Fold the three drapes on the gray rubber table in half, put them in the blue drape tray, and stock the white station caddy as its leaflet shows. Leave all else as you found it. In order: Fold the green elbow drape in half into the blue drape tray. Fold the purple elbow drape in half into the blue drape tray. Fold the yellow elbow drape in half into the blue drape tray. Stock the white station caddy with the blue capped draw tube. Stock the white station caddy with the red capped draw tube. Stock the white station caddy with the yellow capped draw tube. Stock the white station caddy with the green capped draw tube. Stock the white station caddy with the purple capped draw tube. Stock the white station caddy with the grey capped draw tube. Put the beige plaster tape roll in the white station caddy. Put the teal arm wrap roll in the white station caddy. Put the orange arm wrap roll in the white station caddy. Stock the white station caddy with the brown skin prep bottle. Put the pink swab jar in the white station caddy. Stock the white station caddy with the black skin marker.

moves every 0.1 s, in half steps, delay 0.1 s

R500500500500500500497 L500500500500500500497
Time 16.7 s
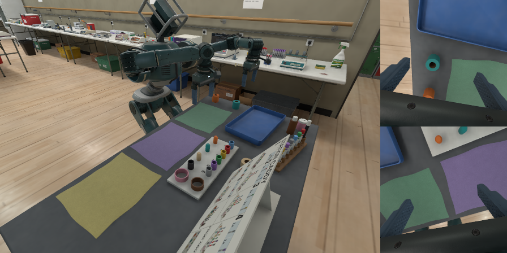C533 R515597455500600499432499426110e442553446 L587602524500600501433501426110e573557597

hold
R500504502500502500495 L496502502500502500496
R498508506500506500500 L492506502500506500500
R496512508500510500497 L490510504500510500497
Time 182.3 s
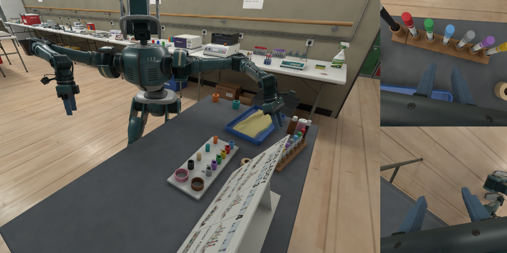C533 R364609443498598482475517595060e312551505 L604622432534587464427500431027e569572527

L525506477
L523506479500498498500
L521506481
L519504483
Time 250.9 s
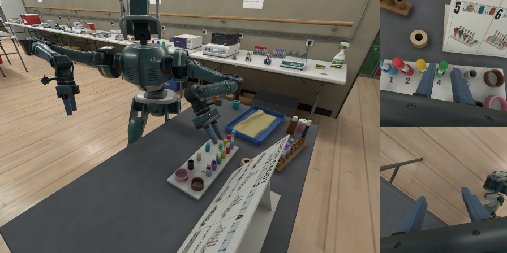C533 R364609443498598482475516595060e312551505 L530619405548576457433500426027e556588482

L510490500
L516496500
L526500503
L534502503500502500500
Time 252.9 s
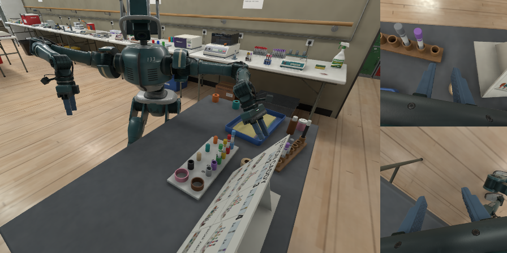C533 R364609443498598482475517595060e312551505 L578618409544577453427500432027e568579509

L542514505
L540516503
L538518503
L536518505
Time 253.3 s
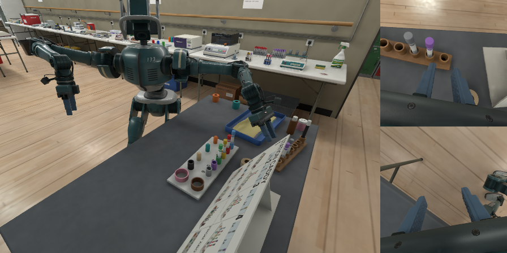C533 R364609443498598482475517595060e312551505 L587621410544577453427500432027e568578511

L532518505
L530516503
L526516503
L520514503
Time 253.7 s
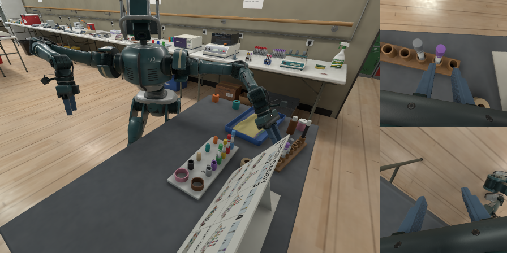C533 R364609443498598482475517595060e312551505 L594625410544577453427500432027e568578512

L514508502
L508506500
hold
hold
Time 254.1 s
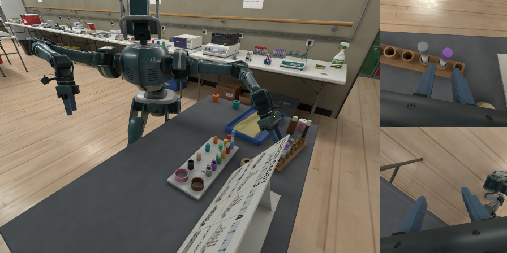C533 R364609443498598482475517595060e312551505 L597627411543577453427500432027e568578512

hold
L502500500
L504504498
L504508496
L504510494
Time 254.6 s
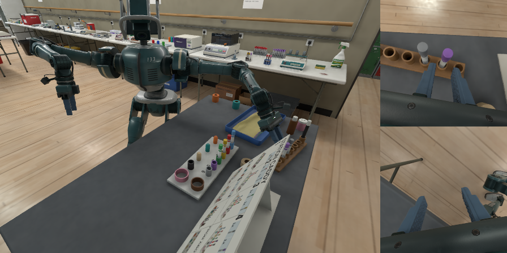C533 R364609443498598482475517595060e312551505 L597628410543577453427500432027e568578511

L506508494
L506510494
L506510494
L506510492
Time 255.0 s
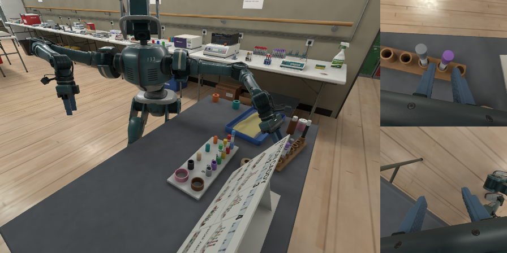C533 R364609443498598482475517595060e312551505 L599630409543577453427500432027e568579510

L506512492
L508514492
L508514492
L508512492
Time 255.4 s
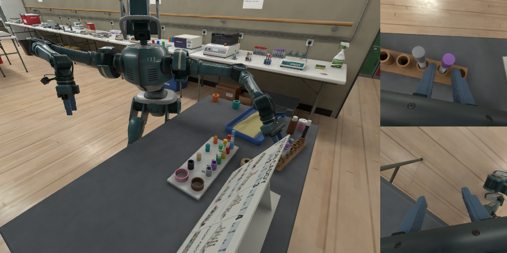C533 R364609443498598482475517595060e312551505 L600633407543577453427500432027e568580508

L506512492
L506512492
L506510494
L506508496
